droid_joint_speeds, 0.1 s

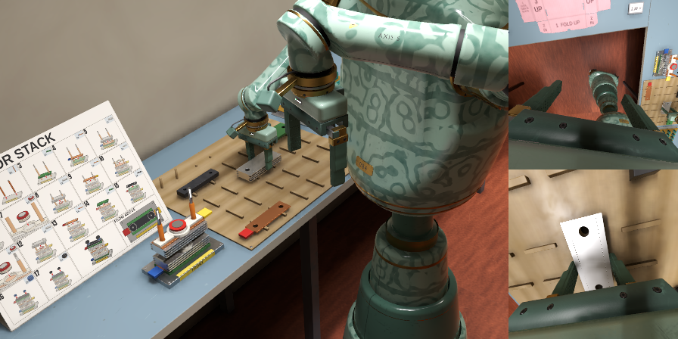R joints -47 54 11 102 71 -67 1, 147 -503 27, -1 0 -100, 35 -94 -1, 56. L joints 132 47 -110 99 158 -119 89, 427 254 527, 0 0 -100, 0 -100 0, 110. Torso joints 474. Base. Camera 880 987 1068, -36 -76 -54, -88 47 -8

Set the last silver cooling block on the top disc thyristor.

[-0.05, 0.09, 0.06, 0.18, 0.05, -0.12, 0.19, 0.59, 0.00, 0.00, 0.00, 0.00, 0.00, 0.00, 0.00, 0.00, 0.000, 0.000, 0.000, 0.00]
